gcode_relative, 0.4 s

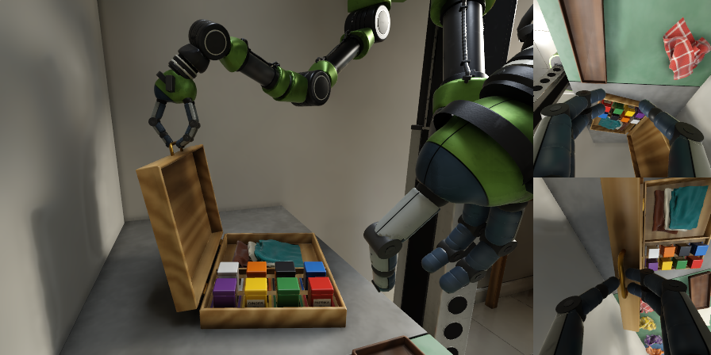R 681 181 342, 6 13 -99, -100 7 -5, 9, tips 0 -12 143, 12 13 145, -12 14 145. L 378 614 262, 12 -32 -94, 98 20 6, 46, tips 0 32 146, 12 -31 147, -12 -31 147. Base. Camera 530 827 399, -8 -97 -22, -100 9 0

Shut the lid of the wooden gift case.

T1 G91 G1 X0.0 Y0.0 Z0.0 A0.0 B0.0 C0.0 S15.2
T1 M100 (thumb) 0.0 -5.4 2.5
T1 M100 (index) 0.0 3.8 1.5
T1 M100 (middle) 0.0 2.6 1.4
